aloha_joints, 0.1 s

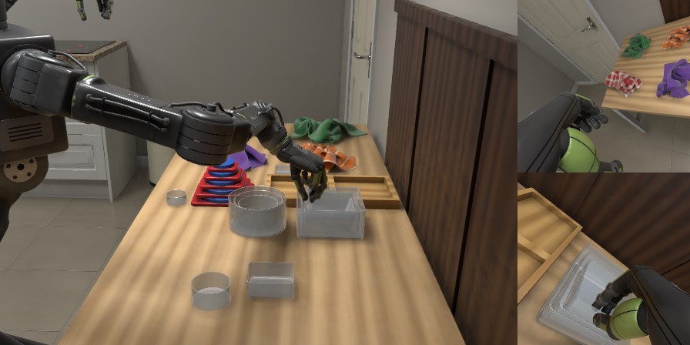R joints 67 57 -80 94 35 -79 89, 554 -389 82, 4 -6 -100, 71 -70 7, 0, tips 14 39 125, 24 53 126, 6 54 126, -10 43 55, -22 42 51. L joints 118 75 -69 107 91 -102 32, 398 371 446, 0 0 -100, -100 0 0, 55, tips 15 -12 124, 21 -82 126, 4 -82 125, -12 -83 122, -27 -84 109. Torso joints 429. Base. Camera -258 -1211 591, 58 72 -37, 78 -63 0
[2.055, 1.307, -1.208, 1.870, 1.592, -1.781, 0.559, 0.57, 0.015, -0.012, 0.124, 0.021, -0.082, 0.126, 0.004, -0.082, 0.125, -0.012, -0.083, 0.122, -0.027, -0.084, 0.109, 1.167, 0.992, -1.390, 1.644, 0.612, -1.375, 1.547, 0.00, 0.014, 0.039, 0.125, 0.024, 0.053, 0.126, 0.006, 0.054, 0.126, -0.010, 0.043, 0.055, -0.022, 0.042, 0.051, 0.429, 0.000, 0.000, 0.000]

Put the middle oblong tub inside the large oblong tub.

[2.055, 1.306, -1.208, 1.870, 1.592, -1.781, 0.558, 0.57, 0.015, -0.012, 0.124, 0.021, -0.082, 0.126, 0.004, -0.081, 0.125, -0.012, -0.083, 0.122, -0.028, -0.085, 0.109, 1.171, 0.990, -1.387, 1.639, 0.615, -1.377, 1.541, 0.05, 0.014, 0.035, 0.125, 0.024, 0.057, 0.126, 0.006, 0.058, 0.126, -0.010, 0.043, 0.055, -0.021, 0.042, 0.051, 0.429, 0.000, 0.000, 0.000]
